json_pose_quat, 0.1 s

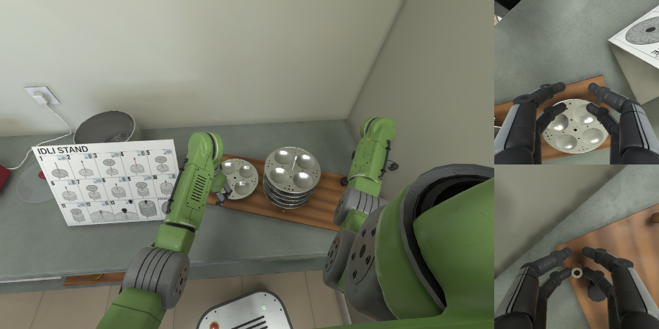R 391 -587 41, -16 -13 -98, -60 80 0, 14, tips 18 -14 146, 18 16 146, -18 16 147, -18 -16 147. L 488 -39 84, -2 3 -100, 76 65 0, 33, tips 18 25 147, 18 -25 147, -18 -24 146, -18 24 147. Base. Camera 102 -26 805, 54 -18 -82, -32 -95 0
{"right": {"position": [0.391, -0.587, 0.041], "rotation": [0.099, 0.316, -0.943, 0.034], "gripper": 0.014, "thumb": [0.018, -0.014, 0.146], "index": [0.018, 0.016, 0.146], "middle": [-0.018, 0.016, 0.147], "ring": [-0.018, -0.016, 0.147]}, "left": {"position": [0.488, -0.039, 0.084], "rotation": [0.017, -0.421, -0.907, -0.009], "gripper": 0.033, "thumb": [0.018, 0.025, 0.147], "index": [0.018, -0.025, 0.147], "middle": [-0.018, -0.024, 0.146], "ring": [-0.018, 0.024, 0.147]}, "base": [0.000, 0.000, 0.000]}

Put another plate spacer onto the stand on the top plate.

{"right": {"gripper": 0.000, "thumb": [0.018, -0.006, 0.142], "index": [0.018, 0.004, 0.141], "middle": [-0.018, 0.003, 0.141], "ring": [-0.018, -0.003, 0.141]}}
